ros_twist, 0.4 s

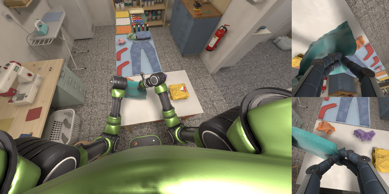R 538 -52 1152, 54 3 -84, 22 -97 11, 0, tips 0 -10 145, 12 6 147, -12 3 146. L 565 103 1149, 34 -18 -92, 72 68 13, 0, tips 0 10 145, 12 -3 146, -12 -5 146. Base. Head -9 63. Camera 97 -3 1807, 45 -7 -89, -15 -99 0

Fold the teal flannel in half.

right_twist: {linear: {x: -0.001, y: -0.002, z: 0.000}, angular: {x: 0.00, y: 0.00, z: 0.00}}
right_gripper: {position: 0.000}
right_thumb: {thumb_x: 0.000, thumb_y: 0.000, thumb_z: 0.000}
right_index: {index_x: 0.000, index_y: 0.000, index_z: 0.000}
right_middle: {middle_x: 0.000, middle_y: 0.000, middle_z: 0.000}
left_twist: {linear: {x: -0.001, y: -0.002, z: 0.001}, angular: {x: 0.00, y: 0.00, z: 0.00}}
left_gripper: {position: 0.000}
left_thumb: {thumb_x: 0.000, thumb_y: 0.000, thumb_z: 0.000}
left_index: {index_x: 0.000, index_y: 0.000, index_z: 0.000}
left_middle: {middle_x: 0.000, middle_y: 0.000, middle_z: 0.000}
cmd_vel: {linear: {x: -0.041, y: -0.184}, angular: {z: 0.041}}
head: {pan: 0.00, tilt: 0.00}
